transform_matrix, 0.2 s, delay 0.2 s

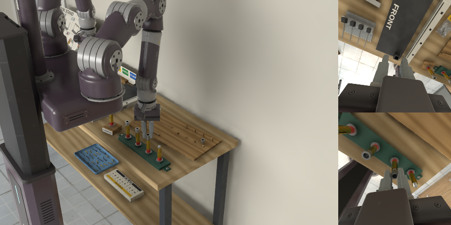R 295 -66 854, 0 0 -100, 79 -61 0, 15. L 319 421 982, 0 0 -100, 34 -94 0, 27. Base. Camera -435 -1180 1749, 51 69 -52, 80 -60 0
right matrix: 0.608 0.794 0.001 0.295 0.794 -0.608 0.003 -0.066 0.003 -0.001 -1.000 0.854; gripper: 0.015
left matrix: 0.941 0.339 -0.003 0.319 0.339 -0.941 -0.001 0.421 -0.003 0.000 -1.000 0.982; gripper: 0.027
base: 0.000 0.000 0.000

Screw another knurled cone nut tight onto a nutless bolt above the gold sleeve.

right matrix: 0.998 0.055 -0.001 0.295 0.055 -0.998 0.001 -0.068 -0.001 -0.001 -1.000 0.854; gripper: 0.000
left matrix: 0.941 0.339 -0.003 0.319 0.339 -0.941 -0.001 0.421 -0.004 0.000 -1.000 0.982
